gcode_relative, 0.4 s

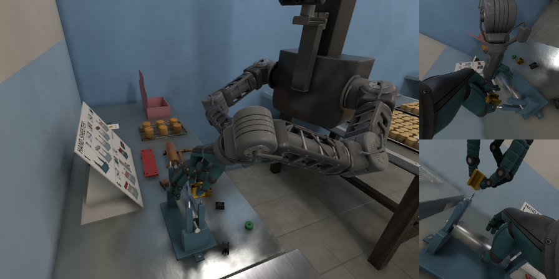R 677 53 121, 34 -8 -94, 92 -19 35, 54, tips 15 11 124, 24 80 126, 7 80 125, -10 42 57. L 704 146 226, 39 -10 -91, 26 97 0, 14, tips 15 -33 124, 24 -62 125, 6 -62 124, -10 -43 56. Base. Camera 949 498 588, -54 -69 -48, -80 61 3

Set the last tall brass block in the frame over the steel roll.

T1 G91 G1 X-26.7 Y-16.2 Z3.0 A-5.8 B2.8 C10.9 S44.9
T1 M100 (thumb) 0.5 13.8 -1.0
T1 M100 (index) -0.4 -7.8 -0.4
T1 M100 (middle) 0.0 -7.6 -0.9
T1 M100 (ring) 0.1 -1.0 4.9
T2 G91 G1 X1.8 Y-4.3 Z0.7 A0.0 B0.0 C0.0 S0.0
